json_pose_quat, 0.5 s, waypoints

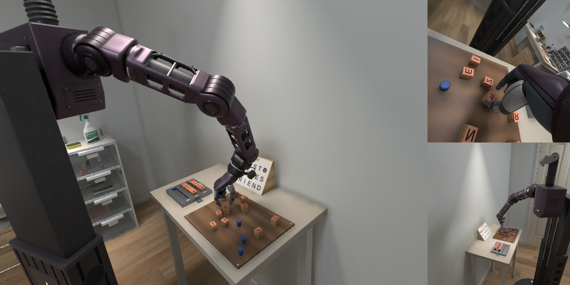R 253 -374 43, 0 0 -100, -50 87 0, 16, tips 12 19 104, 13 60 106, 5 36 62, -8 34 55, -18 33 50. Base. Camera -355 -658 491, 85 42 -30, 41 -91 -11
{"arm": {"position": [0.253, -0.374, 0.043], "rotation": [0.000, -0.257, 0.966, 0.000], "gripper": 0.016, "thumb": [0.012, 0.019, 0.104], "index": [0.013, 0.060, 0.106], "middle": [0.005, 0.036, 0.062], "ring": [-0.008, 0.034, 0.055], "little": [-0.018, 0.033, 0.050]}, "base": [0.000, 0.000, 0.000]}

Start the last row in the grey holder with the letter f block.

{"arm": {"position": [0.254, -0.373, 0.025], "rotation": [0.000, -0.258, 0.966, 0.000], "gripper": 0.007, "thumb": [0.012, 0.026, 0.104], "index": [0.013, 0.052, 0.106], "middle": [0.005, 0.037, 0.062]}}
